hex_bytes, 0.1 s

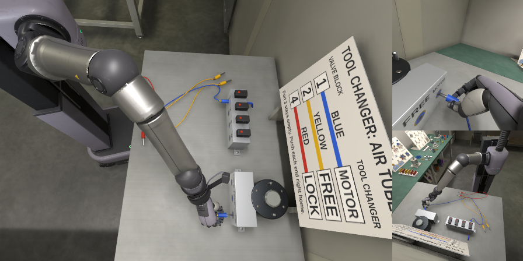R 114 655 -30, 57 82 -3, -5 0 -100, 0, tips 13 31 104, 13 52 106, 6 37 54, -8 29 54. Base. Camera 705, 5 93 35, 100 -5 0

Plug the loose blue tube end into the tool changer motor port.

81780080E800800800FFF800800800800800800800800800800800800800800800
